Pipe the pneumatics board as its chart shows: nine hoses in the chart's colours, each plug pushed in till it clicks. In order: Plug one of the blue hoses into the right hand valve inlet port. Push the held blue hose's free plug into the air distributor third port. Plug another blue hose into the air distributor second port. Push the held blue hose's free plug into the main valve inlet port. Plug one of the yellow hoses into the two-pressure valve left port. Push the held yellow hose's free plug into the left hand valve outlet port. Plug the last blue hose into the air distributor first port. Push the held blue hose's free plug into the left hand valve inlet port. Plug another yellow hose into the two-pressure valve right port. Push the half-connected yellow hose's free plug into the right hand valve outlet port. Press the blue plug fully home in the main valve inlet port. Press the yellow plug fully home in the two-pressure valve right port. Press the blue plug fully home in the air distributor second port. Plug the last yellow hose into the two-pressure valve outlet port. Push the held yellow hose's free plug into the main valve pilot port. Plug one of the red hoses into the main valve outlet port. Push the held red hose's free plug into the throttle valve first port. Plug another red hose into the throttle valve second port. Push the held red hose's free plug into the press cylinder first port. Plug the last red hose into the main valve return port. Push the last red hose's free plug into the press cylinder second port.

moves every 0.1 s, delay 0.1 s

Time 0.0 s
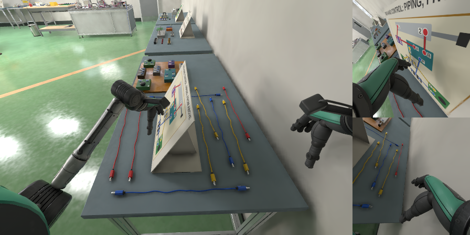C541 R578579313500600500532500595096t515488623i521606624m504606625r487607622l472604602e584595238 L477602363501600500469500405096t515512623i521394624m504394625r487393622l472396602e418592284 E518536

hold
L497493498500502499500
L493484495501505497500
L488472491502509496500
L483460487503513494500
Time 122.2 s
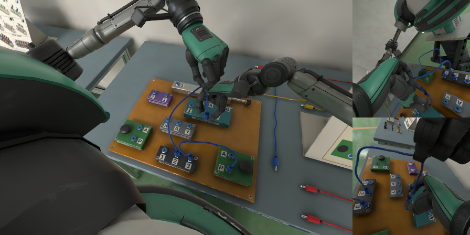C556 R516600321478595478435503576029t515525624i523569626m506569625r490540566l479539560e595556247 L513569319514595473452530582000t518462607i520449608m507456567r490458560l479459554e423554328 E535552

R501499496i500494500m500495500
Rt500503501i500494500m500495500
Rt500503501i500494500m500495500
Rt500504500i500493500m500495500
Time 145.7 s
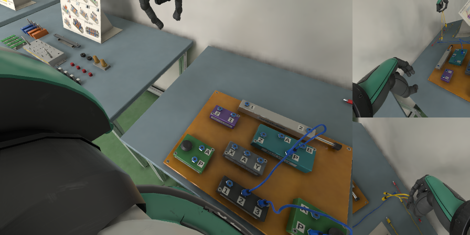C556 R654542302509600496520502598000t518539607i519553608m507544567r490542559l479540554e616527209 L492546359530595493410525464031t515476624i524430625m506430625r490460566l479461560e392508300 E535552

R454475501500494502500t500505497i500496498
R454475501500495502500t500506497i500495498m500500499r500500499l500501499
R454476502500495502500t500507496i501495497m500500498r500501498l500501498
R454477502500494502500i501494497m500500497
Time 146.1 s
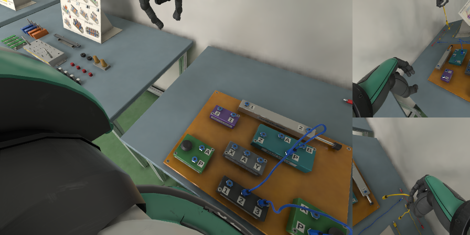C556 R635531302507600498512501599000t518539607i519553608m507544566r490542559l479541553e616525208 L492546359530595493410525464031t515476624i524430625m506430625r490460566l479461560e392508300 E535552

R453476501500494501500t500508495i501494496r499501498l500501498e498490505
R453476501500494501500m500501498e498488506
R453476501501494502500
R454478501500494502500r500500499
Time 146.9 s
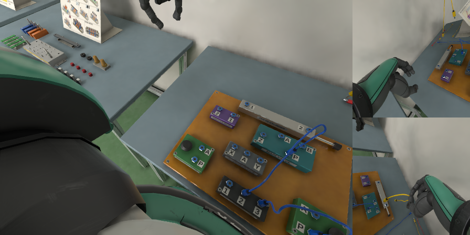C556 R594511304504600500494500600000t518539607i519553608m507545563r490543556l478542551e614516216 L492546359530595493410525464031t515476624i524430625m506430625r490460566l479461560e392508300 E535552

R454476501501495501500t500504498i500497499m500499502r500500501l500499501e491483516
R454476501501495502500r500499502l501499502e489481517
R454476501500494502500m500499503e487481519
R454476501500494502500i501497498r500499502l501499502
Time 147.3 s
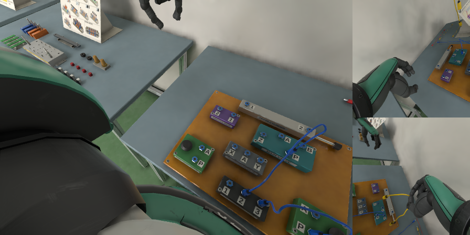C556 R574500304502600501486499599000t518539607i519553608m507544564r490542558l478541552e610508224 L492546359530595493410525464031t515476624i524430625m506430625r490460566l479461560e392508300 E535552

R454476501501494501500
R454476501501494501500m500500501
R458478501501495502500
R468483501500496501500
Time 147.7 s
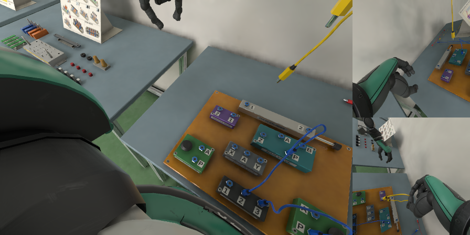C556 R553490305500600502477498597000t518539607i519553608m507544566r490541559l479540554e602500233 L492546359530595493410525464031t515476624i524430625m506430625r490460566l479461560e392508300 E535552

R481489500500497501500
R492495499
hold
hold
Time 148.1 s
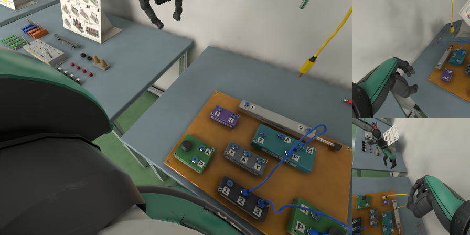C556 R546486305499600502474498597000t518539607i519553608m507544566r490541559l479540554e597496237 L492546359530595493410525464031t515476624i524430625m506430625r490460566l479461560e392508300 E535552

hold
hold
hold
hold
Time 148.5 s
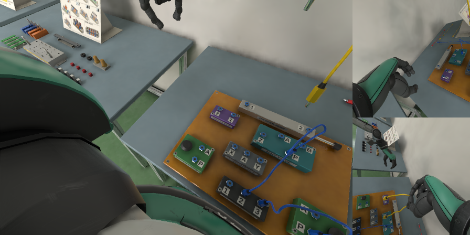C556 R546486305499600502474497597000t518539607i519553608m507544566r490541559l479540554e597496237 L492546359530595493410525464031t515476624i524430625m506430625r490460566l479461560e392508300 E535552

hold
hold
hold
hold
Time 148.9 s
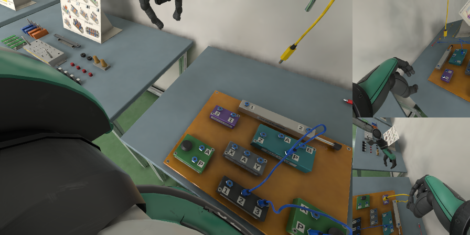C556 R546486305499600502474497597000t518539607i519553608m507544566r490541559l479540554e597496237 L492546359530595493410525464031t515476624i524430625m506430625r490460566l479461560e392508300 E535552

hold
hold
hold
hold
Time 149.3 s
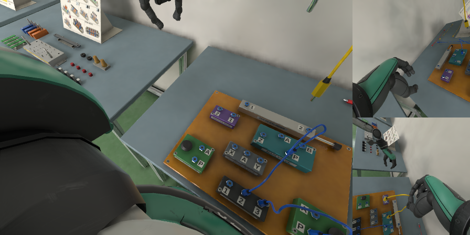C556 R546486305499600502474497597000t518539607i519553608m507544566r490541559l479540554e597496237 L492546359530595493410525464031t515476624i524430625m506430625r490460566l479461560e392508300 E535552

hold
hold
hold
hold
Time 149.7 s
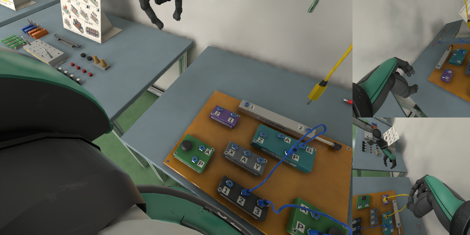C556 R546486305499600502474497597000t518539607i519553608m507544566r490541559l479540554e597496237 L492546359530595493410525464031t515476624i524430625m506430625r490460566l479461560e392508300 E535552

hold
hold
hold
hold
